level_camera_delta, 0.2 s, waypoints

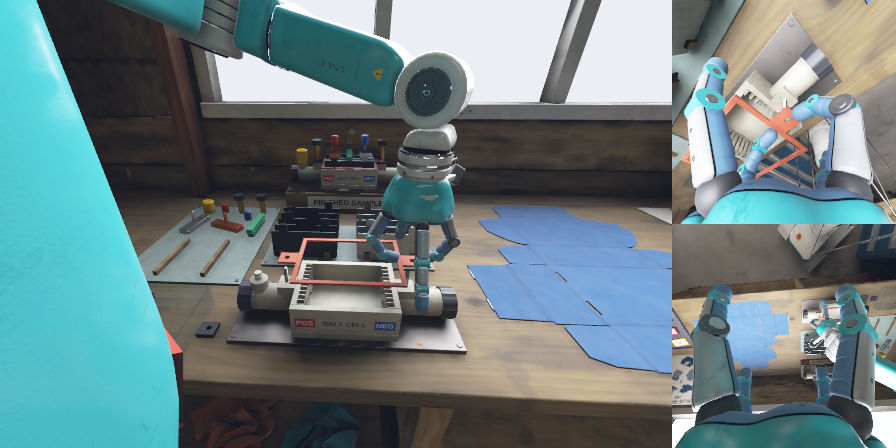R 254 -156 140, 0 100 0, -61 0 79, 126, tips 0 -73 123, 72 0 123, 0 72 123, -72 0 123. L 100 225 312, 0 100 0, 100 0 -5, 27, tips 0 20 111, 75 0 121, 0 -20 111, -84 0 118. Base. Head 53 28. Camera 324, 0 47 88, 100 0 0

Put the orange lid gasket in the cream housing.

R499500500500500500500m500500500 L499503500500500500485t500495497i500500500m500509495r500500501 B500500500
